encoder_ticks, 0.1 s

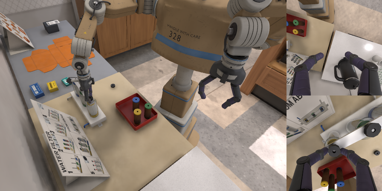R joints 95 27 -122 65 -64 16 -87, 479 -327 177, 0 0 -100, -79 -62 0, 28, tips 0 -23 146, 0 22 146. L joints 138 20 -120 86 -84 45 57, 405 237 462, 0 0 -100, 0 100 0, 54, tips 0 35 146, 0 -35 147. Torso joints 633. Base. Camera 871 255 888, -58 -37 -72, -56 82 4
3134,2354,662,2790,1315,2230,1053,28,0,-23,146,0,22,146,3617,2272,679,3030,1096,2555,2697,54,0,35,146,0,-35,147,633,0,0,2048

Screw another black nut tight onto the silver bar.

3103,2363,738,2765,1262,2190,1323,10,0,-7,140,0,0,137,3617,2272,679,3030,1095,2556,2697,54,0,35,146,0,-35,147,633,0,0,2048
